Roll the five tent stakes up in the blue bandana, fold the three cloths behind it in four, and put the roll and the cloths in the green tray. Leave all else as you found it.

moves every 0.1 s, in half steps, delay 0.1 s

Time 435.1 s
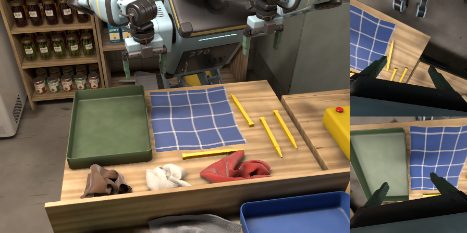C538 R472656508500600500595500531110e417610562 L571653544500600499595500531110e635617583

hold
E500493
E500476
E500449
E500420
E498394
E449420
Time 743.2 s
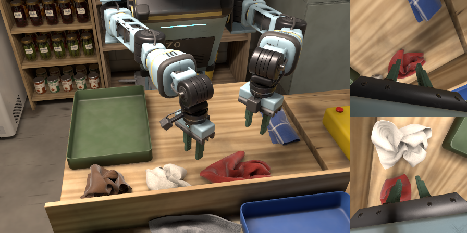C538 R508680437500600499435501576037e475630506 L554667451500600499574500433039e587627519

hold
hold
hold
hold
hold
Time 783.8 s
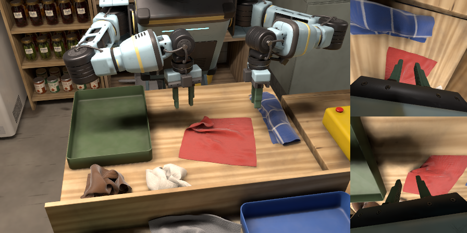C538 R502678495504599488593500536039e425636493 L561674491503598482505482402030e626633537

R513514512500468500500
R513514512500468500500
R513512510500466500503
R513512512500466500500
R513514512500468500500
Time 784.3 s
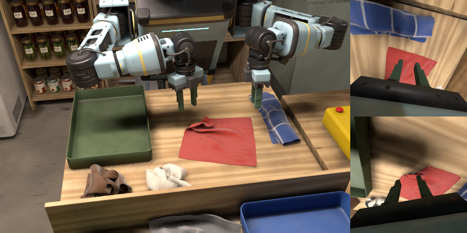C538 R506681498508599490580500560042e426638493 L561674491503598482505482402030e626633537

R513514512500468500500
R513512512500468500500
R513512512500468500500
R513512512500470500503e504502499
R507508507500482500500
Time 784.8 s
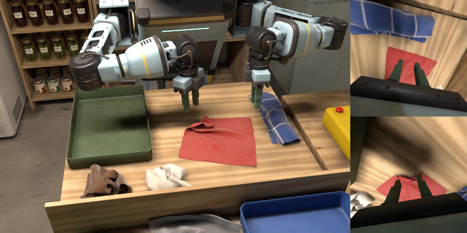C538 R509685502511599492556500583044e428641492 L561674491503598482505482402030e626634537

R502502502500494500500
hold
hold
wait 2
R494500473502492502496 L496508471504506501500
R487500444503484506493 L492518442508510501503
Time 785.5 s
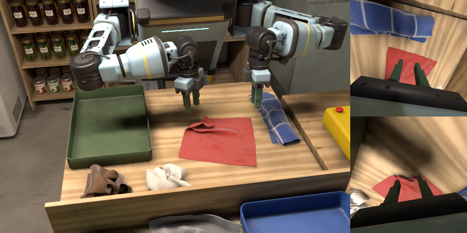C538 R509685502511599493553500585045e428641492 L561674490503598482504482402030e626634537

R483502431503482506500 L487522430510512499500
R483502433503482506496 L489520430510512499500e457502460
R485500435503482508500 L489520434508512499500e458500464
R486502438503482508500 L491522436508512501500
R488510440503484506500 L490526438508512501500
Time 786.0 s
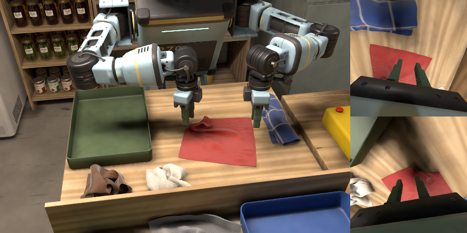C538 R505686482505600498536501593034e427639493 L558680470501600493492493401033e614636526

R490518442503484505500 L490532440506510501500
R489520444504486503500 L487534444504510501500
R491520444504486503500 L489534446506510501500
R493522445504486503500 L489534446506508499500
R493522451503488505500 L491532450506508499500
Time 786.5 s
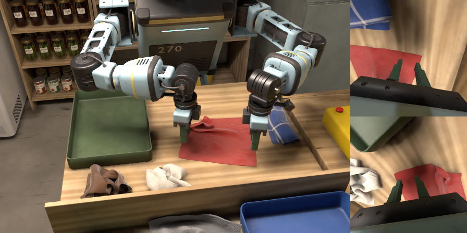C538 R503690468502600501524498597034e429641492 L555688456500600499484499401033e603639519

R494514469502492502500 L494520469
L497506490
hold
hold
R499514496 L498512498
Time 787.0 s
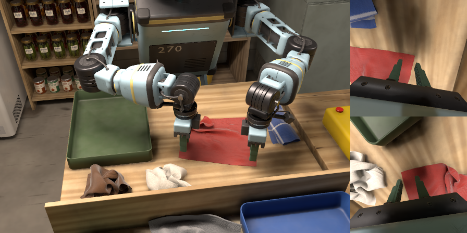C538 R502693462501600503519497598034e431642492 L554691451500600501481501402033e595641515

R497526490e500504500 L499526496
R497530490 L497532495
R499524492 L498526498
R501522496 L498520500
R500516498 L500516500
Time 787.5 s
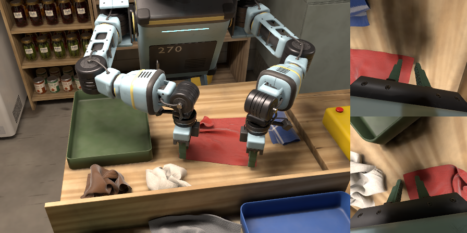C538 R501700460500600502519498598034e432644492 L554698450500600501481501402033e594644515

R500514498 L500514500
R500510500 L500510500e500500500
R500506500 L500506500e500498500
Le500498500
hold
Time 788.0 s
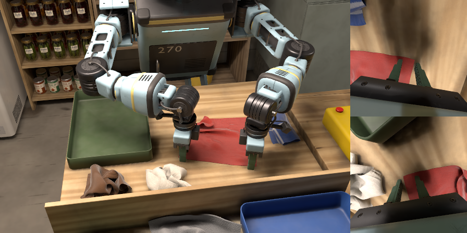C538 R501702460501600502519498598034e432646492 L554700450501600501481501402033e594644515

hold
hold
R500502500
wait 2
R500502500500500500496 L500502500500500502496
hold
R500502502500500500492 L500502500500500500496
hold
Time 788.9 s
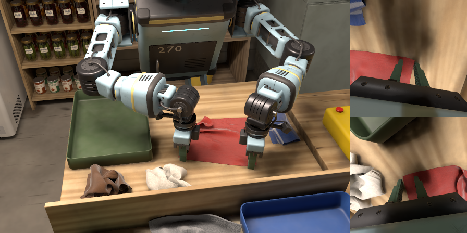C538 R501702460501600502519497598025e432646492 L554700450500600501481501402025e594644515

L500504500
hold
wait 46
R500502500500500500495 L500502502500500500494
hold
R500502500
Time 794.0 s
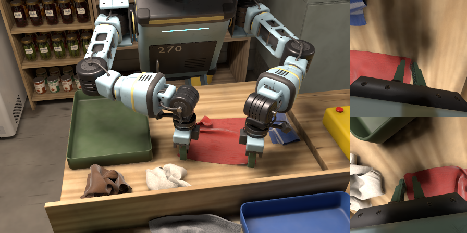C538 R501702460501600502519497598021e432646492 L554700450500600501481501402019e594644515

hold
R500502500500500502495 L500504500500500500496
hold
R500502500500500500500 L502502500
hold
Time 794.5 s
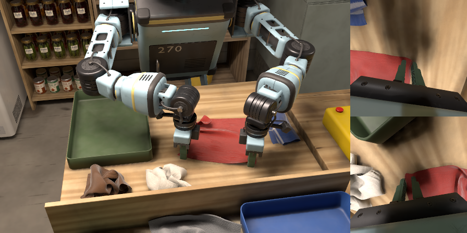C538 R501702461500600502519498598016e432646492 L554700451500600501481501402015e594644515

R500502500500500500495 L500504500500500500496
R500502502 L500504502
hold
hold
R500502500500500500497 L500504500500500500496
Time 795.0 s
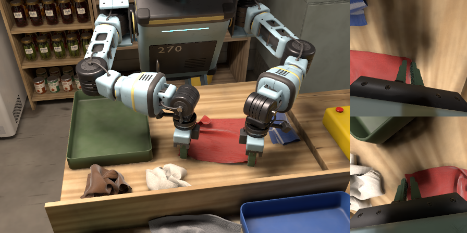C538 R501702461500600502519498598011e432646492 L554700451500600501481501402012e595644515

hold
R500502500500500500497 L502504502
R500502502
L502504502
hold
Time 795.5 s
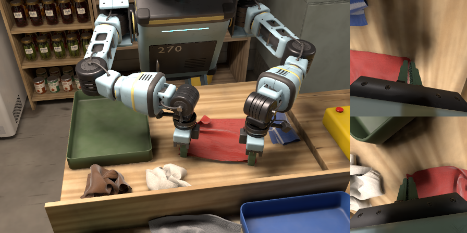C538 R501702461500600502519498598002e432646492 L554700451500600501481501402007e595644515

R500502500500500500497
hold
hold
R500502500500500500504
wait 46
R502492502 L502494502
R501484504 L501484504
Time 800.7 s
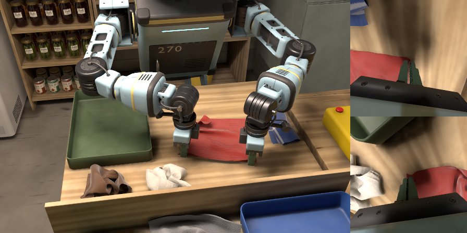C538 R501701461501600502519498598002e431646492 L554699451500600501481501402005e595644516

R501476504 L499476506500500500495
R501478504 L499476506
R499486504
L500496500
hold
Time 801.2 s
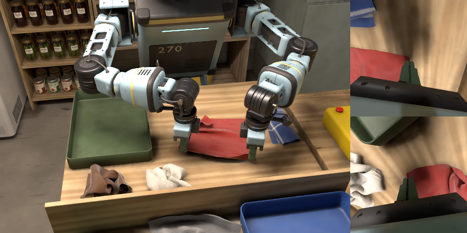C538 R501697462501600502519498598002e431644492 L554695452500600501481501402002e596642516

hold
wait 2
R505472509500496500500 L504470513500498502500
R508442517498494498500 L509442525499494504500
R509426521496492497500 L512428532499492504500e534466515
R509430523498492498500 L512432534502492502500e532466516
